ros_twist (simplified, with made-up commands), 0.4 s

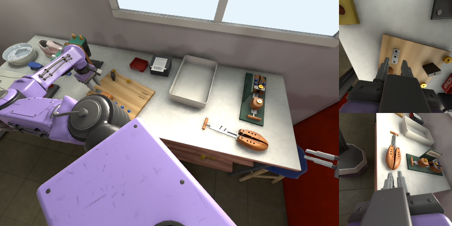R 584 -223 135, -14 81 -56, 70 48 53, 14. L 123 711 72, 0 0 -100, 93 37 0, 35. Base. Head 48 61. Camera 93 49 699, 32 36 -88, 75 -66 0

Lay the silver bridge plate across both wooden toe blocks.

right_twist: {linear: {x: 0.000, y: 0.000, z: 0.000}, angular: {x: 0.00, y: 0.00, z: 0.00}}
right_gripper: {position: 0.014}
left_twist: {linear: {x: 0.001, y: 0.001, z: -0.037}, angular: {x: 0.00, y: 0.01, z: 0.02}}
left_gripper: {position: 0.035}
cmd_vel: {linear: {x: 0.000, y: 0.000}, angular: {z: 0.000}}
head: {pan: 0.00, tilt: 0.00}
